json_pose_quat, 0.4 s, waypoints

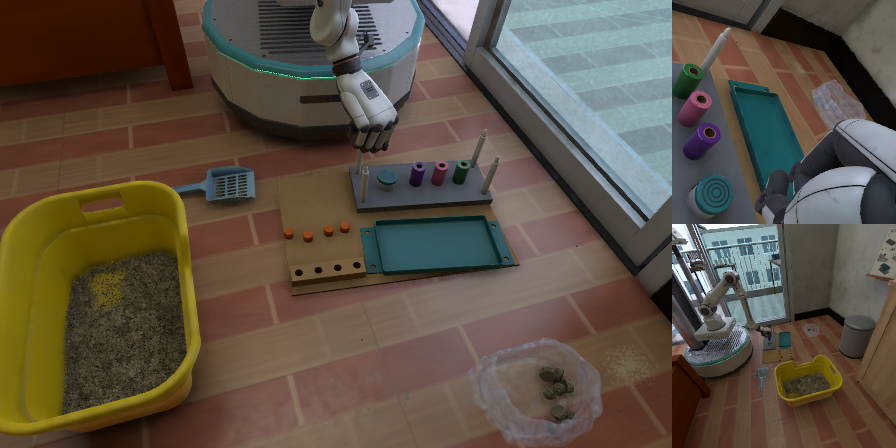R 499 72 157, 8 -10 -99, 79 62 0, 0, tips 50 92 145, 29 59 90, 8 57 91, -14 53 84, -32 54 78. Base. Camera 1289 -137 895, -61 11 -78, 13 99 4
{"arm": {"position": [0.499, 0.072, 0.157], "rotation": [0.058, 0.436, 0.897, -0.030], "gripper": 0.000, "thumb": [0.050, 0.092, 0.145], "index": [0.029, 0.059, 0.090], "middle": [0.008, 0.057, 0.091], "ring": [-0.014, 0.053, 0.084], "little": [-0.032, 0.054, 0.078]}, "base": [0.000, 0.000, 0.000]}

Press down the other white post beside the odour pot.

{"arm": {"position": [0.481, 0.064, 0.156], "rotation": [0.058, 0.293, 0.954, -0.016], "thumb": [0.049, 0.092, 0.145], "middle": [0.008, 0.057, 0.090], "ring": [-0.014, 0.053, 0.083], "little": [-0.031, 0.054, 0.078]}}
